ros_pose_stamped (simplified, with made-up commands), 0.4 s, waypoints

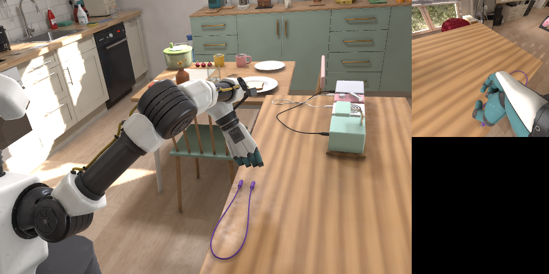R 505 -544 902, 37 -28 -88, -84 -50 -19, 10, tips 17 29 106, 18 65 107, 7 44 74, -10 40 66, -21 39 60. Base. Camera -361 -703 1468, 83 30 -47, 29 -95 -10
pose: {position: {x: 0.5053, y: -0.5444, z: 0.9018}, orientation: {x: 0.832, y: -0.499, z: 0.239, w: 0.027}}
gripper: {position: 0.0104}
thumb: {thumb_x: 0.0174, thumb_y: 0.0290, thumb_z: 0.1060}
index: {index_x: 0.0176, index_y: 0.0650, index_z: 0.1075}
middle: {middle_x: 0.0065, middle_y: 0.0438, middle_z: 0.0744}
ring: {ring_x: -0.0098, ring_y: 0.0401, ring_z: 0.0661}
little: {little_x: -0.0209, little_y: 0.0392, little_z: 0.0596}
base: {forward: 0.0000, left: 0.0000, turn_left: 0.000}

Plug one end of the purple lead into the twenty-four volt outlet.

pose: {position: {x: 0.4983, y: -0.5187, z: 0.8682}, orientation: {x: 0.937, y: -0.291, z: 0.194, w: 0.013}}
gripper: {position: 0.0107}
thumb: {thumb_x: 0.0181, thumb_y: 0.0284, thumb_z: 0.1064}
index: {index_x: 0.0177, index_y: 0.0648, index_z: 0.1075}
middle: {middle_x: 0.0065, middle_y: 0.0439, middle_z: 0.0746}
ring: {ring_x: -0.0099, ring_y: 0.0403, ring_z: 0.0652}
little: {little_x: -0.0207, little_y: 0.0392, little_z: 0.0598}
base: {forward: 0.0001, left: 0.0000, turn_left: 0.000}
